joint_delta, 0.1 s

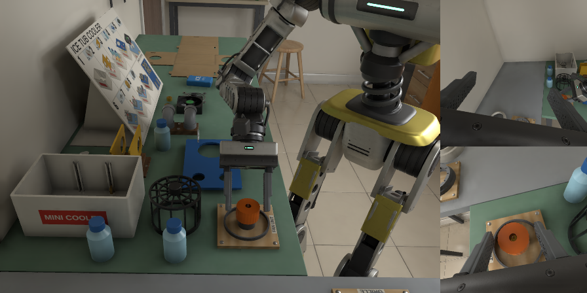R joints 22 26 -43 111 -149 62 6, 463 -30 58, 51 50 -70, 70 -72 0, 62. L joints 11 71 55 142 -81 79 0, 324 273 480, 86 -41 -29, -50 -75 -43, 110. Torso joints 428. Base. Camera 882 278 518, -62 -57 -54, -69 72 4

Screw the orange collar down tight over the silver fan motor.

R508497497498502515502500
